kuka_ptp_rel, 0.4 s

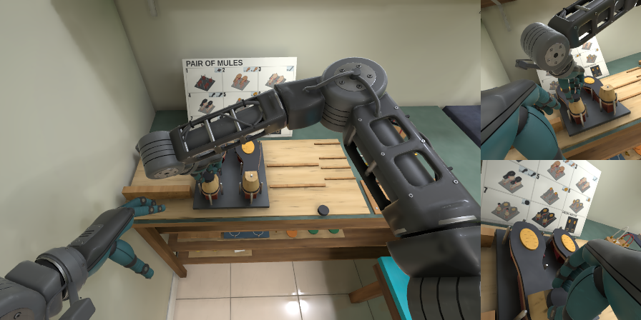R joints 105 38 -113 101 77 -106 144, 535 -256 1019, 2 -2 -100, 10 -100 3, 25, tips 15 26 124, 24 64 125, 7 68 125, -10 43 56. L joints 36 7 -28 120 50 -93 20, 437 -52 1107, -14 -39 -91, -70 69 -18, 96, tips 15 12 123, 21 -106 124, 4 -106 125, -13 -107 122. Torso joints 362. Head -46 50. Camera 213 -56 1522, 44 -46 -77, -72 -69 0

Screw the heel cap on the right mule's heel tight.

R: PTP_REL {A1 3.83, A2 -5.60, A3 -6.86, A4 -8.31, A5 13.35, A6 0.23, A7 11.90}
R: GRIP(9.7)
L: PTP_REL {A1 0.09, A2 -0.07, A3 -0.01, A4 -0.03, A5 0.00, A6 -0.05, A7 0.06}
